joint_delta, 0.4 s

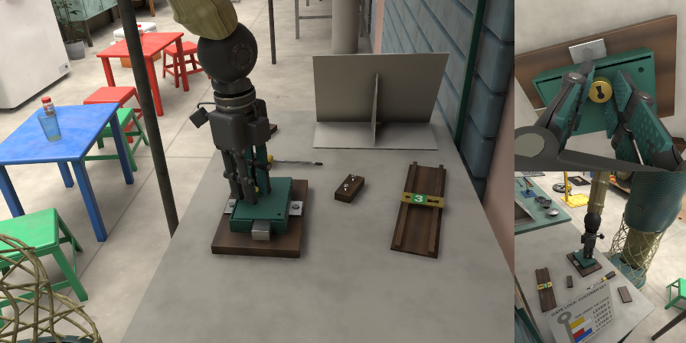R joints 139 -8 14 115 -14 -21 74, 657 -61 863, 6 -2 -100, 71 70 3, 23. Torso joints 612. Camera 638 -699 1276, 4 85 -52, 99 -10 -8

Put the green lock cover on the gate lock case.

R491518506489502472489492
